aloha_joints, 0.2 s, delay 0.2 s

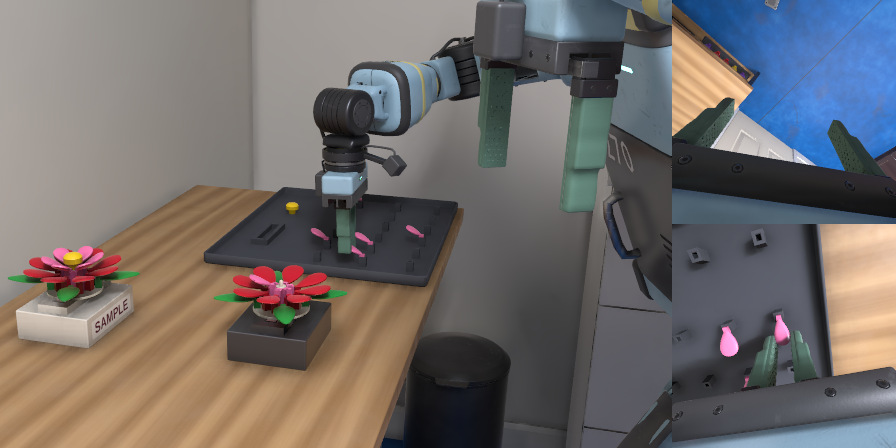R joints 82 65 -73 115 76 -85 64, 416 -331 40, -4 2 -100, 27 96 1, 17. L joints 131 77 -72 130 -64 113 -107, 321 345 331, 1 0 -100, -25 97 0, 110. Torso joints 433. Base. Camera 475 902 470, -3 -95 -31, -100 3 2
[2.279, 1.336, -1.257, 2.261, -1.118, 1.972, -1.862, 1.00, 1.426, 1.141, -1.271, 2.000, 1.320, -1.485, 1.109, 0.15, 0.433, 0.000, 0.000, 0.000]

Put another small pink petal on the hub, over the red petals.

[2.279, 1.337, -1.256, 2.262, -1.117, 1.972, -1.862, 1.00, 1.438, 1.146, -1.261, 2.009, 1.335, -1.503, 1.111, 0.12, 0.433, 0.000, 0.000, 0.000]
